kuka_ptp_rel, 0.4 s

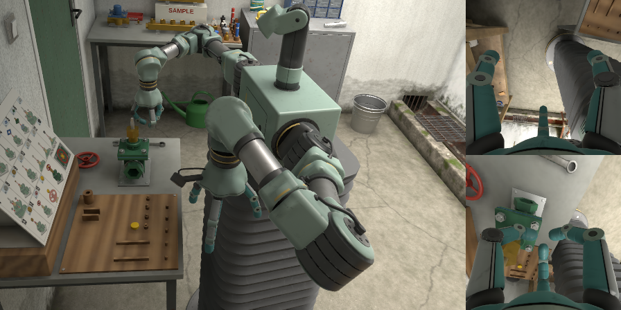R joints 88 85 -92 127 -126 104 33, 331 -416 170, 0 0 -100, -92 40 0, 21, tips 0 -19 133, 16 9 132, -16 9 132. L joints 120 68 -82 137 -104 133 -35, 278 297 366, 0 0 -100, 50 -87 0, 142, tips 0 82 147, 71 -41 147, -71 -41 147. Torso joints 412. Base. Camera 487 890 967, -29 -77 -57, -95 29 9

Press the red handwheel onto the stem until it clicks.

R: PTP_REL {A1 -4.36, A2 -4.01, A3 -1.96, A4 -2.59, A5 -1.29, A6 -6.27, A7 -3.07}
R: GRIP(21.2)
